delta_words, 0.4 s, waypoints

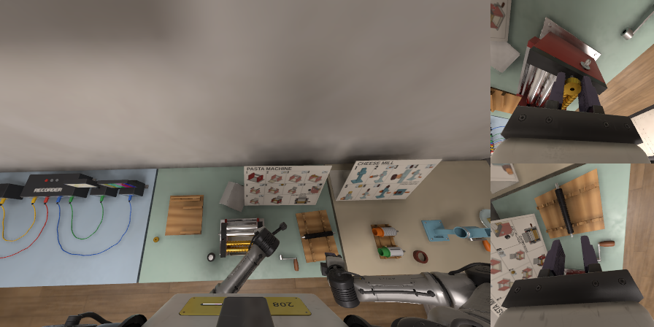R 351 771 -128, 28 92 27, 2 28 -96, 30. L 75 825 -49, 0 100 0, 37 0 -93, 26. Base. Head 0 69. Camera 1876, 0 93 36, 100 0 0

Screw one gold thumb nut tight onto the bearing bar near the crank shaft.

R right 0 L left 1 down 10 tipaway 0 close 25 B500500500 E501500
